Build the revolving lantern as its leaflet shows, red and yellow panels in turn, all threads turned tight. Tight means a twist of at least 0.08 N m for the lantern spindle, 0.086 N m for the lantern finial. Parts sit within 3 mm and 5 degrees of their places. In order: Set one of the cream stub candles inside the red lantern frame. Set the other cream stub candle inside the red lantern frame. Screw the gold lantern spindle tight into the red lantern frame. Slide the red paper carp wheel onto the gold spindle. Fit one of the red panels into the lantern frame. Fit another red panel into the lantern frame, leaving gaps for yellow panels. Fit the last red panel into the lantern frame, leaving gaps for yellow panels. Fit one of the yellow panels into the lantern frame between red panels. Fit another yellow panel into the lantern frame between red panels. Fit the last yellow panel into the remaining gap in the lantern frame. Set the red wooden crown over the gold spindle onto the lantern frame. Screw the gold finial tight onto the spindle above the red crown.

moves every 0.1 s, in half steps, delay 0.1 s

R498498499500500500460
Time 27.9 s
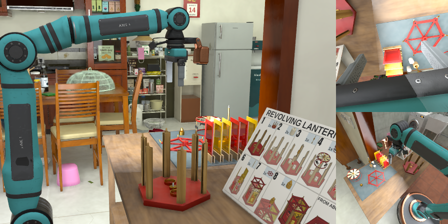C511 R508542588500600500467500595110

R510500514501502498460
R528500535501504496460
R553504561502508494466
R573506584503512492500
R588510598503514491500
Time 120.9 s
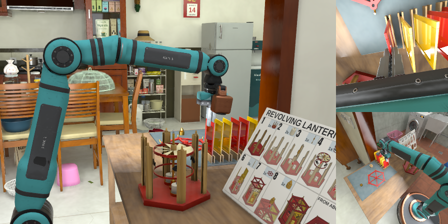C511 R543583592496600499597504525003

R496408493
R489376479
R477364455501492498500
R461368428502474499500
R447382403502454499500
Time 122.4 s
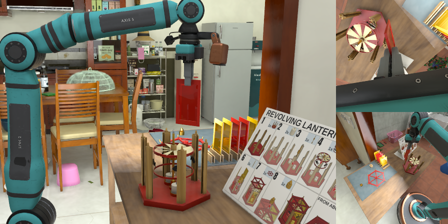C511 R516536541500600500539500592003

R478512466
hold
hold
R496498499
hold
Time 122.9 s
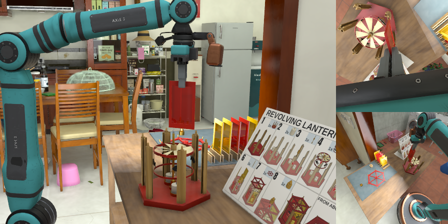C511 R513538535500600500531500595003

hold
R496504501
R496512501
R496516501
R498518501
R498516501
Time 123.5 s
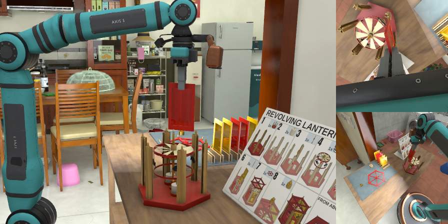C511 R512540535500600500531500595003

R498516501
R498514501
R498512501
hold
hold
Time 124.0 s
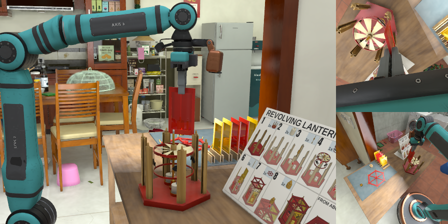C511 R512543535500600500531500595003

hold
R496498501
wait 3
R498526501
R498556501
R498588501
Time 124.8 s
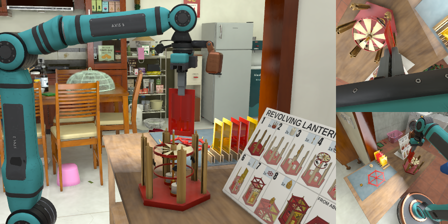C511 R512546535500600500531500595003

R498604501
R498614501
R498616501
R496614501
R496606501
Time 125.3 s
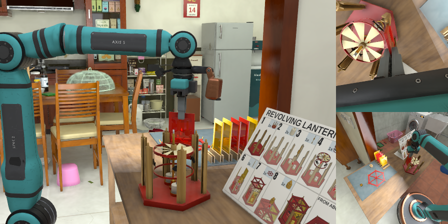C511 R512568535500600500531500595003

R498590501
R498572501
R498546501
hold
hold
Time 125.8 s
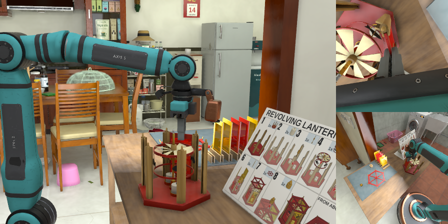C511 R512581535500600500531500595003

hold
hold
R497504499501500502523
hold
hold
R498498501
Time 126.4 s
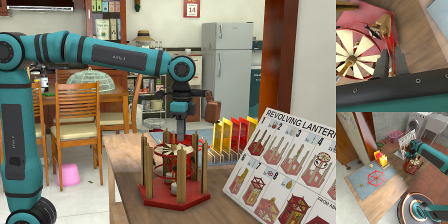C511 R512582535500600500531500595026

R498478501
R499446503
R511412515
R530390537499504498500
R557394566500516500500
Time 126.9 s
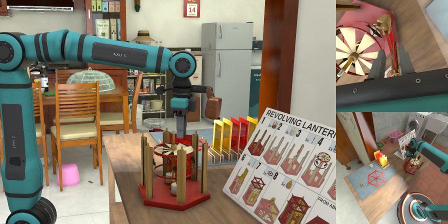C511 R513574536500600500531500595026

R580416592500536500500
R597442611498552501500
R606466622498562501500
R610482629498566501500
R612492632498568501500
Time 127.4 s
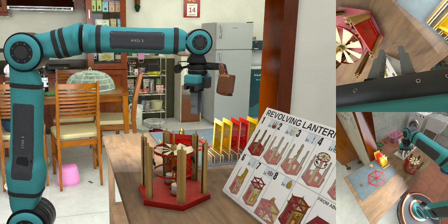C511 R530560554500600499555501584026

R611496632498570501500
R612496630498570501500
R611500630500570503500
R610508628500568503500
R605524624501562503500
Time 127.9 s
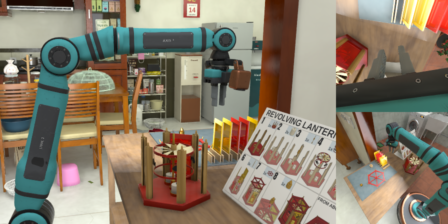C511 R551560579498600498586503550026

R595546611499548502500
R577564589500532500500
R552576563500518500500
R529568536
R512544518
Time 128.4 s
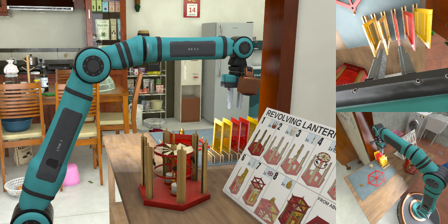C511 R568570597496600498597504525026

hold
hold
hold
hold
hold
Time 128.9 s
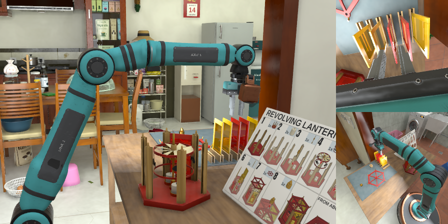C511 R569574599496600499597504525026

R498518499
R498538499
R498552499
R498550499501500498500
R498534499
hold
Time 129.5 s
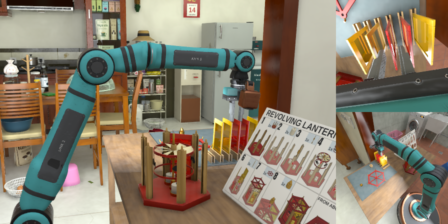C511 R569581599496600499597504525026

hold
hold
hold
hold
R498498499500500500474
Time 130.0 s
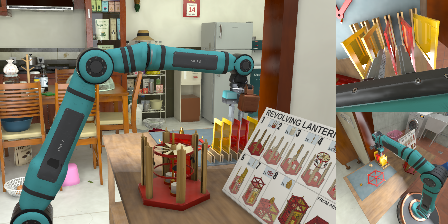C511 R569583599497600499597503525026

hold
hold
hold
R500480500
R500446500
R502404501
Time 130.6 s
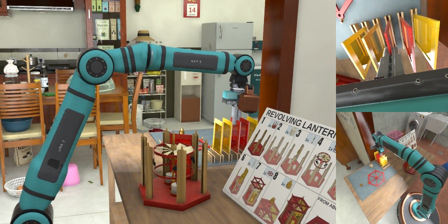C511 R569583599497600499597504525003

R502366501
R502344501
R502332501
R498328491
R490330475
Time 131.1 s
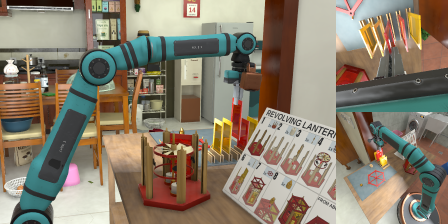C511 R570557599497600499597503525003

R475348446500506500500
R457374412500518500500
R439406383500532500500
R428440360500542500500
R424470352500548500500
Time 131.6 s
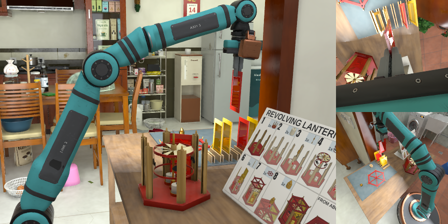C511 R564532585497600500599503515003

R420490347500550498500
R419498345500552498500
R419502345498552498500
R420502346498552498500
R419504346498552498500
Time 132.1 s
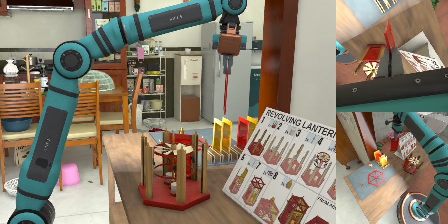C511 R549530556498600502598502481003

R419504346498552498500
R419504345498552499500
R420504346497550499500
R419504346497550499500
R421504349497550499500
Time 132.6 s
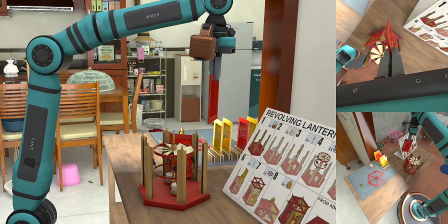C511 R535532526500600502586501449003

R423506355496548500500
R433516373496542501500
R448532403497530500500
R464536435
R480528466499508501500
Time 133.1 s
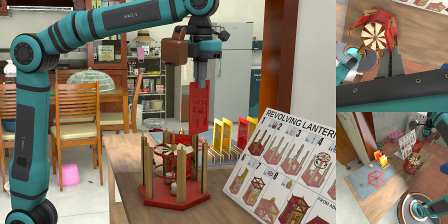C511 R522535501500600501569500428003

R490514485
hold
hold
hold
hold
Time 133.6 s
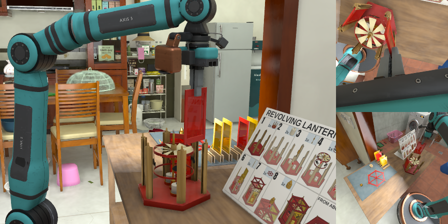C511 R520538498500600500567500426003

hold
R497496503
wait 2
R497504503
R496510504
R496514504
R497516503
R496516502
R497514500
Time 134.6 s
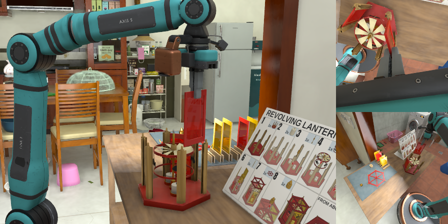C511 R520540499500600500567501426003

R497512500
R497510500
R497508503
hold
hold
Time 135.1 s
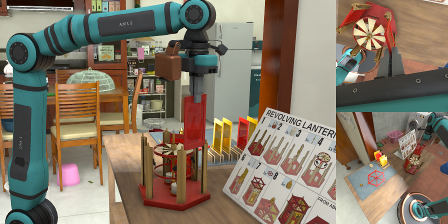C511 R520543499500600500567500426003

hold
hold
R497524500
R497554500
R497586500
R496604502
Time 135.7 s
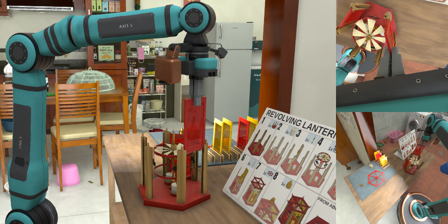C511 R520548499500600500567500426003

R497612503
R497616503
R499614501
R497608500
R497590500
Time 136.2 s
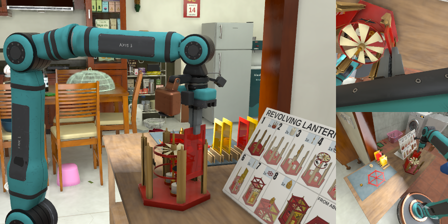C511 R520570499500600500567501426003

R497572500
R497544503
hold
hold
R499502501
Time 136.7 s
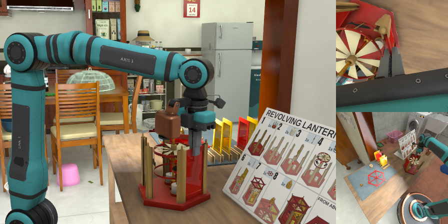C511 R520581499500600500567500426003

hold
hold
R499502501500500500523
hold
hold
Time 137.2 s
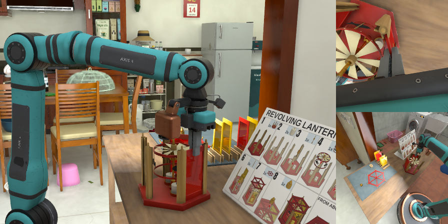C511 R520582499500600500567500426020

hold
R496476502
R497444503
R506414517
R523394546500496497500
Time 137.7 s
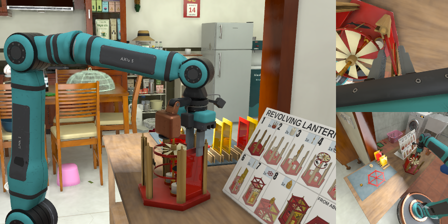C511 R520578499500600500567500426026

R543402580500488500500
R561426614500474500500
R573458635501462501500
R578482648503454500500
R580498651503452500500
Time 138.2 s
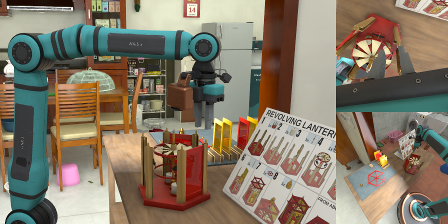C511 R530563516500600500576500436026

R581508652503452500500
R581510653503450501500
R580514655503450501500
R581512654503450501500
R581512654503450501500
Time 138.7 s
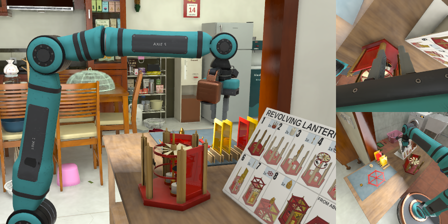C511 R546565545498600500593502463026

R582514654501450502500
R582514653501450502500
R583514654502450500500
R582514654502450500500
R579514649502452500500
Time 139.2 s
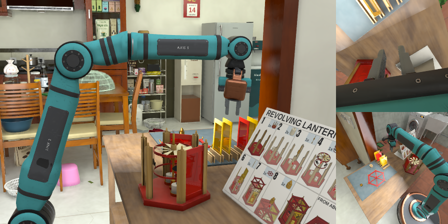C511 R562567573497600500600503496026

R575514643502454502500
R567522624502462500500
R553534599502472500500
R535536567500482500500
R519526537
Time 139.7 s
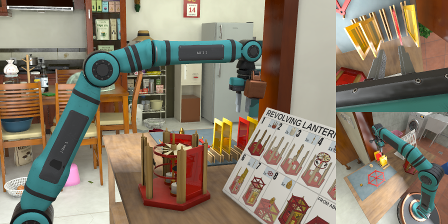C511 R576572598496600499597504522026

hold
hold
hold
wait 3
R499498498
hold
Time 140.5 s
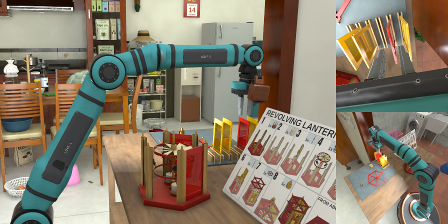C511 R578574601496600499597504525026

hold
hold
hold
R498518499
R498536499
R498550499
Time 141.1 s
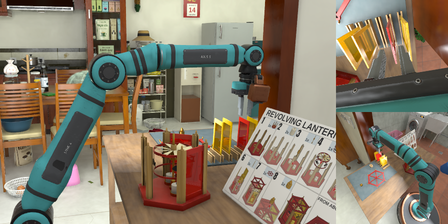C511 R578576601496600499597504525026

R496548499501500498500
R496534499
hold
hold
hold
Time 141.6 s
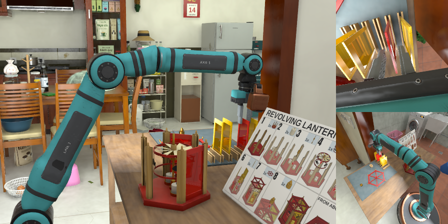C511 R578583601497600499597503525026

hold
hold
R498498501500500500474
hold
hold
hold
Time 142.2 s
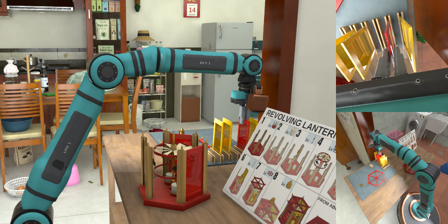C511 R578583601497600499597503525003

R498492499
R500462500
R500426500
R502384501
R502354499
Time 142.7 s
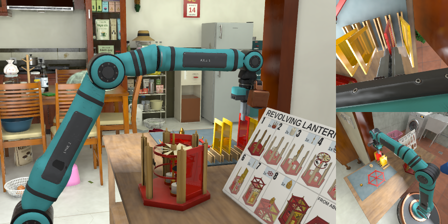C511 R578575601497600499597503525003

R497336495
R488332484
R464342464
R439360441
R412388417
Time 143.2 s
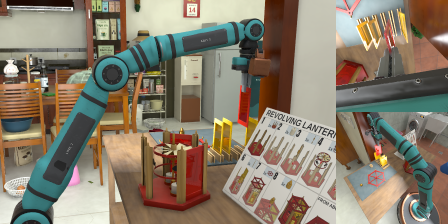C511 R575546597497600499597503524003

R393416400
R383446387500502500500
R377468384501502498500
R376480379
R373484381
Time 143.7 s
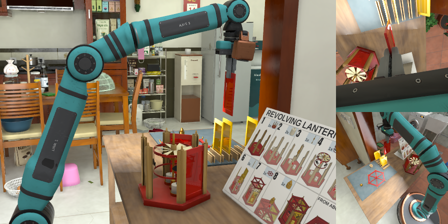C511 R554535576498600500597502524003

R373484380
R373486380500502500500
R373486380
R373486382500502498500
R373486380
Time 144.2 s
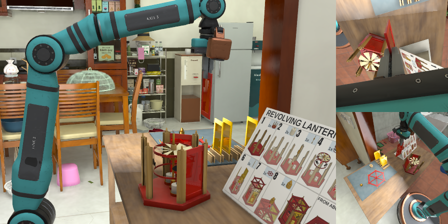C511 R530533553498600501597501523003

R371486380499502498500
R372486381
R372486381
R374486382498502500500
R373488382
